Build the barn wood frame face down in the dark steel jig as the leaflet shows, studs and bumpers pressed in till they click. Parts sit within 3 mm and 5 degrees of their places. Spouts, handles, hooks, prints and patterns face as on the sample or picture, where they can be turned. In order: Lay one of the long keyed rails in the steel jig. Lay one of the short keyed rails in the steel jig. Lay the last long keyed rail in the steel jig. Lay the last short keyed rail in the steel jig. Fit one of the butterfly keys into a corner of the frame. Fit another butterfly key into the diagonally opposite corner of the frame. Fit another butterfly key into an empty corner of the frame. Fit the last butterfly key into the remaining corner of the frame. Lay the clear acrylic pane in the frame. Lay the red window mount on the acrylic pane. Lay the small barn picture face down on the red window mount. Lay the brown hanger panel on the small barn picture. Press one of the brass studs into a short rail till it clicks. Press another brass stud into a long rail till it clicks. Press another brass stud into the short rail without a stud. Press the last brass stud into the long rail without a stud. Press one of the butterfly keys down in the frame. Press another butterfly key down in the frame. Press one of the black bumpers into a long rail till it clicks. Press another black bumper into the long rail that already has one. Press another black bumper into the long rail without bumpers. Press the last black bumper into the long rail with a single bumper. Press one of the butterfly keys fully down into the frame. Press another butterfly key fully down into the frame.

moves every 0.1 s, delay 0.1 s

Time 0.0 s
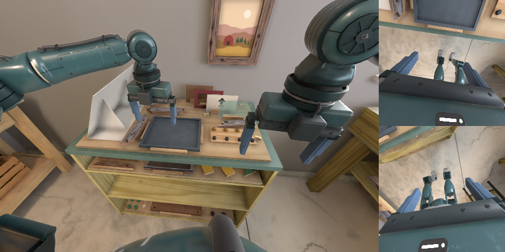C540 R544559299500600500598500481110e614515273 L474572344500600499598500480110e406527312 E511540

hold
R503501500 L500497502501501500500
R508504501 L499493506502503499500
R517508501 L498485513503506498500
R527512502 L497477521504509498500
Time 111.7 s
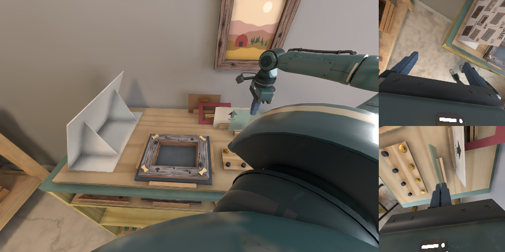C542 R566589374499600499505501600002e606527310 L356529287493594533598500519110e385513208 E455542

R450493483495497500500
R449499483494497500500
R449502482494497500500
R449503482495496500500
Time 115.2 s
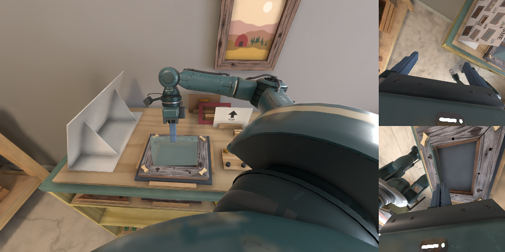C542 R486596339500593462499538593002e560553348 L356529287493594533598500519110e385513208 E455542

R501500497499504500500
hold
hold
R500500500500500500522
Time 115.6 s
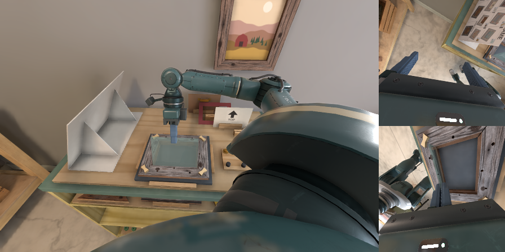C542 R486596338498592461504539592002e562553348 L356529287493594533598500519110e385513208 E455542

hold
hold
hold
hold
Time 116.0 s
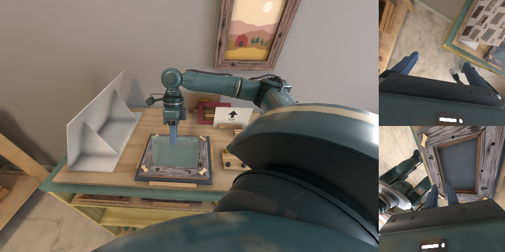C542 R486596338498592461504539592024e562553348 L356529287493594533598500519110e385513208 E455542

hold
R500501501500500500522
R501504504
R501508508
R501514514
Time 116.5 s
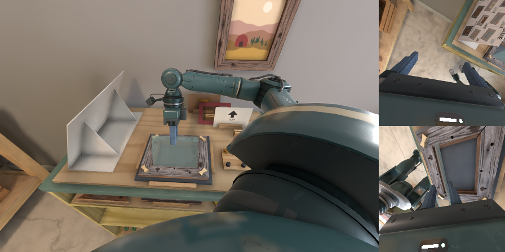C542 R486597339498592461504539592033e562553348 L356529287493594533598500519110e385513208 E455542

R501519518
R501521518e496502501
R500521516
R500519512
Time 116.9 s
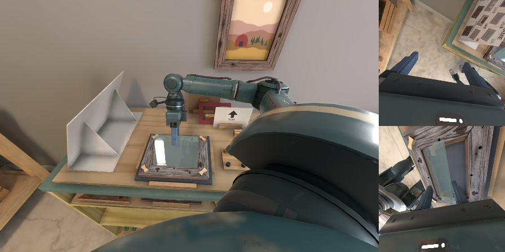C542 R487604345498592461504539592046e561554347 L356529287493594533598500519110e385513208 E455542

R501517509
R501515507
R500514506
R500509506
